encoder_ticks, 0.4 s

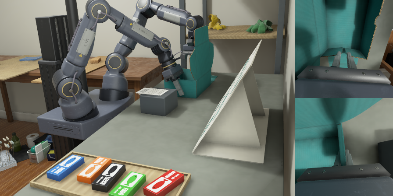R joints -50 42 -13 96 -36 41 65, 482 58 823, 42 -1 -91, -2 -100 0, 9. L joints 20 23 27 89 -31 75 -77, 476 273 882, 0 0 -100, -100 3 0, 19. Torso joints 356. Base. Camera 950 -1160 1237, -44 84 -31, 89 45 -6
1480,2529,1905,3140,1642,2517,2788,9,2274,2307,2357,3058,1692,2902,1173,19,356,0,0,2048

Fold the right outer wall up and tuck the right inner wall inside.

1476,2532,1898,3142,1638,2512,2798,7,2287,2279,2356,3039,1710,2939,1146,14,357,0,0,2048
